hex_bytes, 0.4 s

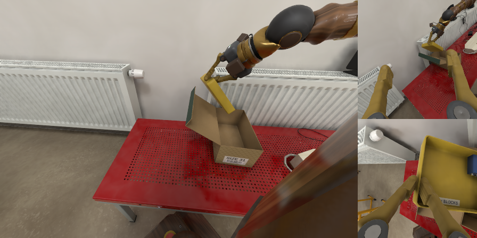R 109 146 410, -54 67 51, 71 69 -16, 2. L -254 -6 128, 70 7 71, 71 7 -70, 100. Head -40 38. Camera 456, 1 62 78, 100 -1 0

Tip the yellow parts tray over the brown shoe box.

8118EC7F484D7E3828FFF800800800800800800000800800
